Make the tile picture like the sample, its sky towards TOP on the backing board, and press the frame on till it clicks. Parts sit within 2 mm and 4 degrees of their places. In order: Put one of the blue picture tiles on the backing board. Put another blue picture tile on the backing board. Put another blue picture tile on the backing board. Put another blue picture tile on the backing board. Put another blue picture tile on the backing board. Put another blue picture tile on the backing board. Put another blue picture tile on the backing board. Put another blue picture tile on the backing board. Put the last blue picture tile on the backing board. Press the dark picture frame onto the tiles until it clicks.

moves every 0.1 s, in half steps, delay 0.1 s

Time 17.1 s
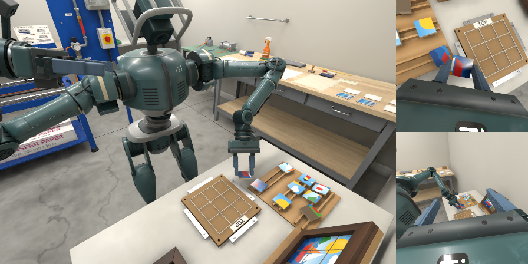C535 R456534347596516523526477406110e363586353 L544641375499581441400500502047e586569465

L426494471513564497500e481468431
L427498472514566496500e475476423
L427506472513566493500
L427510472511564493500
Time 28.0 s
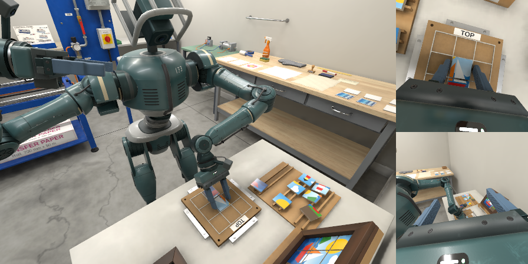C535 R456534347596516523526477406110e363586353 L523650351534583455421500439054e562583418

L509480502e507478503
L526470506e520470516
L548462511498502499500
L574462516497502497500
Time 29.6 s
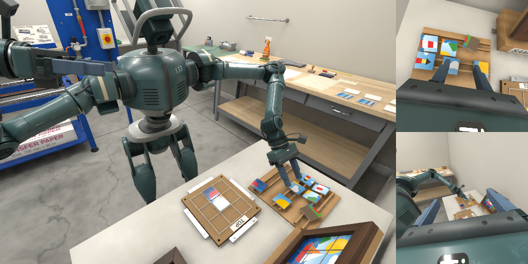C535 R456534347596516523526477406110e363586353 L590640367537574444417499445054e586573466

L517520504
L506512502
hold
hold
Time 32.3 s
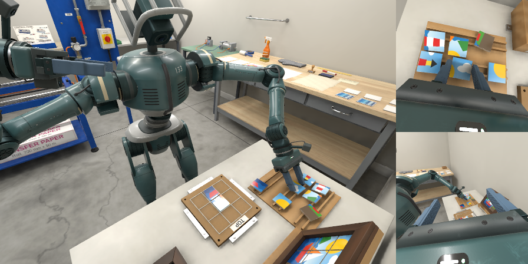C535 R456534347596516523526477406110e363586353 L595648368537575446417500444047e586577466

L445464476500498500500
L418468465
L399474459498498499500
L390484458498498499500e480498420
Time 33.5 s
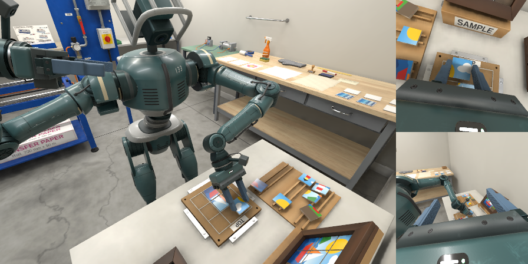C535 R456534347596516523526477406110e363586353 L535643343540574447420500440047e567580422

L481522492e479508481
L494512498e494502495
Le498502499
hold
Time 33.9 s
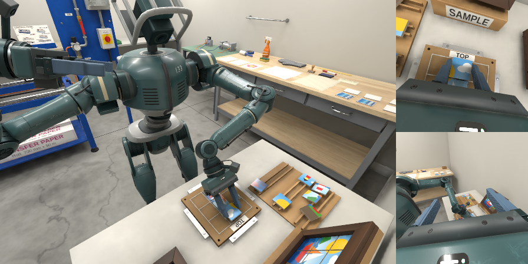C535 R456534347596516523526477406110e363586353 L530647341540574446420500440047e562583417

hold
hold
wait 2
L500504500502498501500
L500508500503498503500
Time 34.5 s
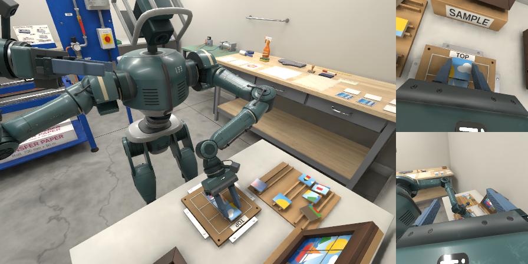C535 R456534347596516523526477406110e363586353 L530647341540574447420500440047e562583418

L500510500503500503500
L500510500
L500508500
L500506500500500500507
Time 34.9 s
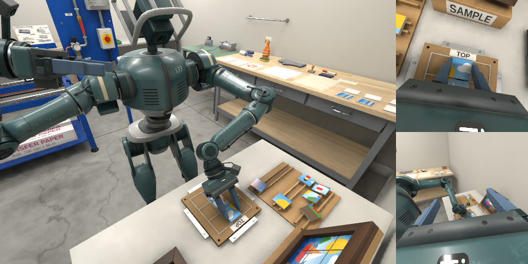C535 R456534347596516523526477406110e363586353 L530649341539576448421500439047e562584418

hold
hold
L500500500
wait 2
L504490501
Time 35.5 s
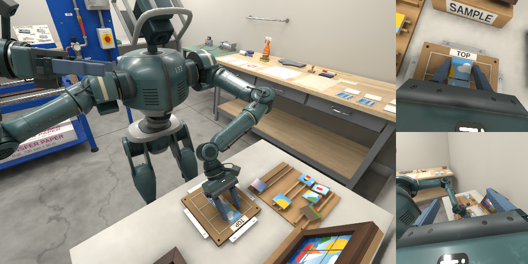C535 R456534347596516523526477406110e363586353 L530650341540576448421500439054e562584417

L510480503
L529470508
L553466514498500499497
L579466523497498497500
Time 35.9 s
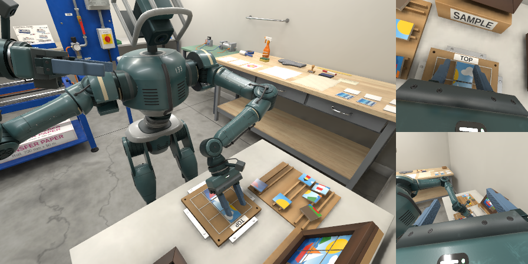C535 R456534347596516523526477406110e363586353 L535645343540576448421500439054e564582420

L598470528497498497500e554468567
L607478530497498497500
L610484532495498496500
L610488532495498496500
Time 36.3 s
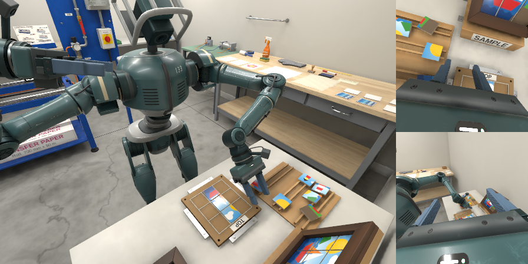C535 R456534347596516523526477406110e363586353 L557639349542573446421499438051e575576434

L610492532495498496500e534486579
L611496531495498496500
L611498531495498496500
L610502532495498496500
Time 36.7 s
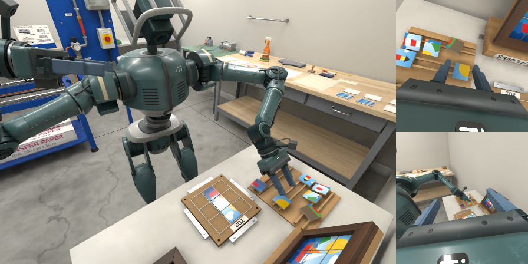C535 R456534347596516523526477406110e363586353 L581637356545570444422499437051e583574451

L610504532495498496500e512496558
L609508531495498496500e506500546
Re504502498 L605514529495496496500e507506539
L589522526497498497500e502508523
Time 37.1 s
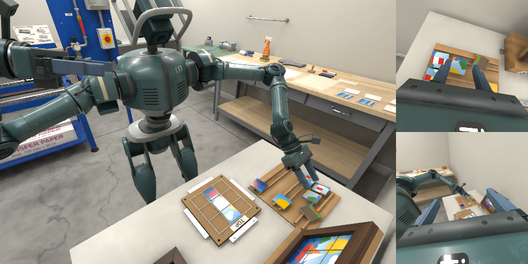C535 R456534347596516523526477406110e363586353 L606638363547567443423499436051e586574464

L569524520e501508511
L541522513e500508503
L519520508
L506512502
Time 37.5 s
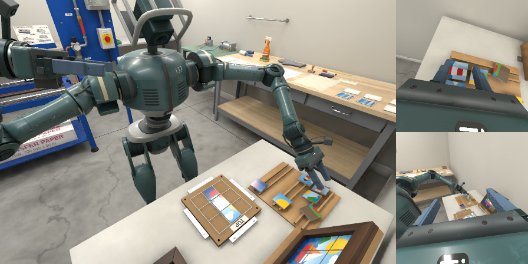C535 R456534347596516523526477406110e363586353 L619643367548566442423499436051e586576467

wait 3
L500500500
hold
hold
L500508500502498504500
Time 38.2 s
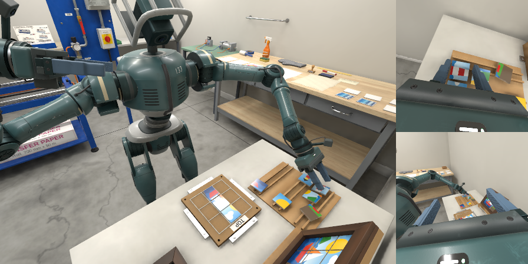C535 R456534347596516523526477406110e363586353 L619644367548566442424499436051e586577467

L500518500503496505500
L500520500502498504500
L499518502
L499514502
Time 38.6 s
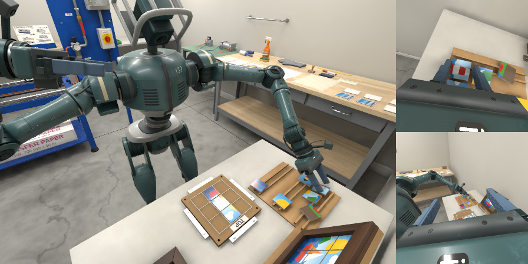C535 R456534347596516523526477406110e363586353 L619648367547568444425498434051e586578466

L500510500
hold
hold
L501506498503500500494
hold
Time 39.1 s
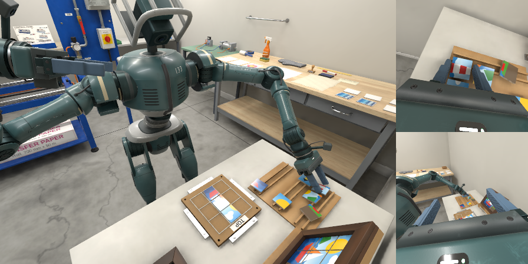C535 R456534347596516523526477406110e363586353 L619649368547568443425497434051e586579466

L502506501
L502504501500500500500
L502504501500500500497
hold
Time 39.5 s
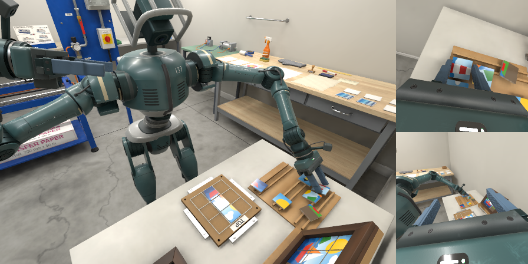C535 R456534347596516523526477406110e363586353 L619649367547568444424498435047e586579465

hold
L496492499
L487480497500498500500
L466470491500490500500
L442468486503482503500e498488477
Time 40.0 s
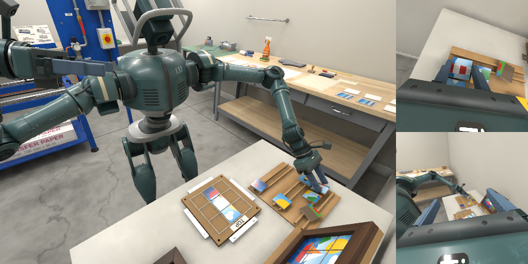C535 R456534347596516523526477406110e363586353 L617646367548568444426498433047e586578466

L417472482505470504500e493488451
L401476479505460504500e488490429
L394484478505456504500
L391488479505452507500
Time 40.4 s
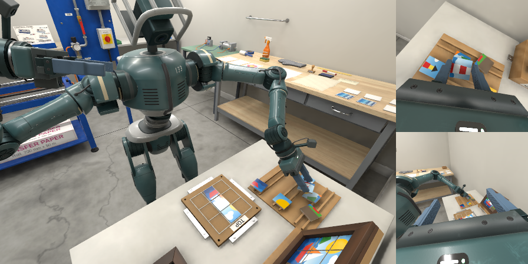C535 R456535347596516523526477406110e363586353 L598641363558571459444498417047e584576456

L388492479504450508500
L388494479505450507500
L387496478505450507500e430514389
L387498478504450508500e422514399
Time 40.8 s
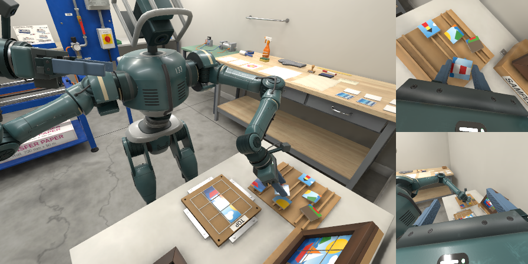C535 R456534347596516523526477406110e363586353 L573639358564575485478499402047e575578433

L387500478501448508500e413518407
L383504480501448508500e404506412
L383506480501450508500e398480420
L382506477498450509500e393478432
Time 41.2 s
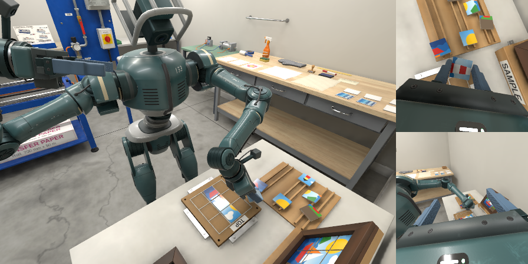C535 R456534347596517523526477406110e363586353 L547640353560580511518500402047e556581412

L384510475497450507500
L387516478497454507500
L401522482496462505500
L423524484496470505500
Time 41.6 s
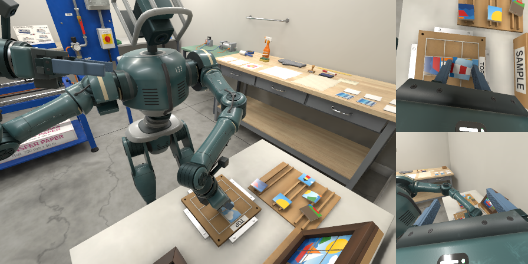C535 R456534347596516523526477406110e363586353 L522642348548583529552500414047e531581399

L452524489497482503500
L478520495
L494512498
hold
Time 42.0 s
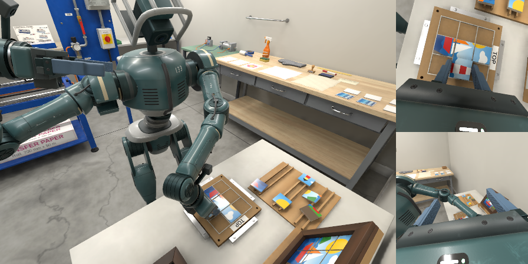C535 R456534347596516523526477406110e363586353 L513647347543584533561500421047e517586397

hold
hold
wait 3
L500504500497500503500
L500508500496500505500
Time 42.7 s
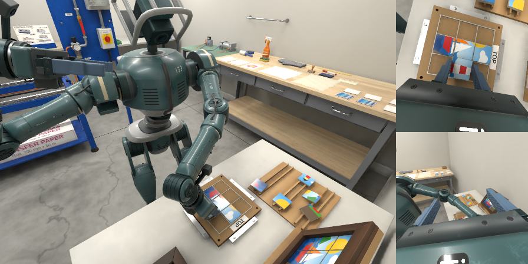C535 R456534347596516523526477406110e363586353 L513647346543584533561500421047e516586397

L498510499496500505500
L498512499
L500510500
L500506500500500500507
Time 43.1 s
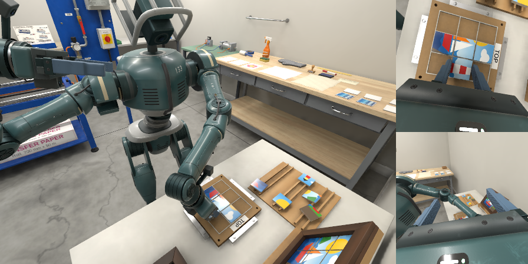C535 R456534347596516523526477406110e363586353 L513649346541586531561500421047e519587397

hold
L500502500
hold
hold
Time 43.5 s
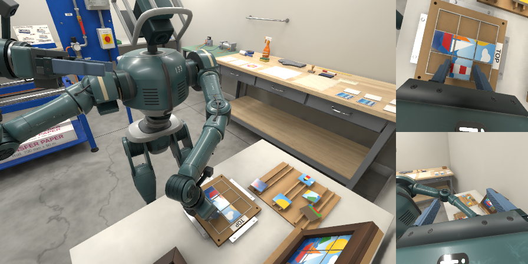C535 R456534347596516523526477406110e363586353 L513650346541586531561500421054e518587397

hold
L503490500
L509478502
L527468504501500498500
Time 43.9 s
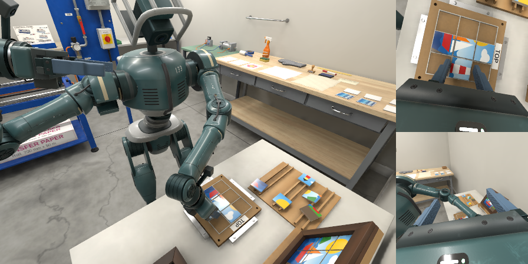C535 R456534347596516523526477406110e363586353 L513649346541586531561499421054e519587397

L549462506503500497500
L576460510504500495500
L597466514505500494500
L610474517506502492500
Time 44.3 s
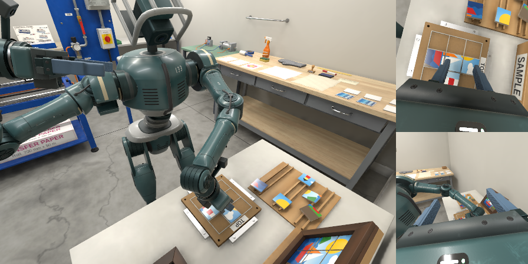C535 R456534347596516523526477406110e363586353 L526641348543584532561499420054e529582398

L615482516508502491500
L614490515508500491500
L614496515508500491500
L613504517506502492500
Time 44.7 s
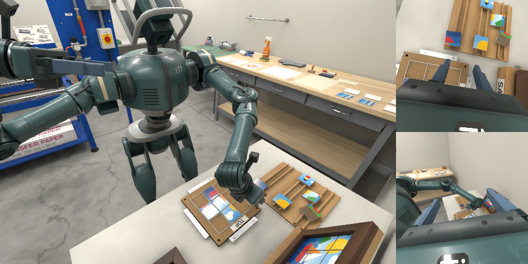C535 R456534347596516523526477406110e363586353 L551637352549579536560500420054e541579403

L608510516506502492500
L591520512506502492500
L568526509
L540524504501500496500
